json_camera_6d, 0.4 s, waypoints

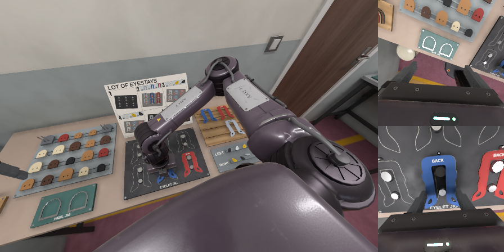R -110 213 591, 0 61 80, 96 -21 16, 67. L -512 160 328, 0 60 80, 85 -41 32, 110. Base. Head -31 53. Camera 632, 0 -60 -80
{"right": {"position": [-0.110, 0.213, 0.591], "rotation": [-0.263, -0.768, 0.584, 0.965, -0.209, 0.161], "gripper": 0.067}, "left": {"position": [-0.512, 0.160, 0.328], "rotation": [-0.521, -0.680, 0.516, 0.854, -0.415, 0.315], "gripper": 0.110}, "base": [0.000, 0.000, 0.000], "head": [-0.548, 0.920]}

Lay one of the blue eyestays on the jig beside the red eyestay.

{"right": {"position": [-0.108, 0.213, 0.591], "rotation": [-0.264, -0.768, 0.584, 0.964, -0.209, 0.162], "gripper": 0.055}, "left": {"position": [-0.512, 0.160, 0.328], "rotation": [-0.521, -0.681, 0.515, 0.854, -0.414, 0.316], "gripper": 0.110}, "base": [0.000, 0.000, 0.000], "head": [-0.548, 0.920]}
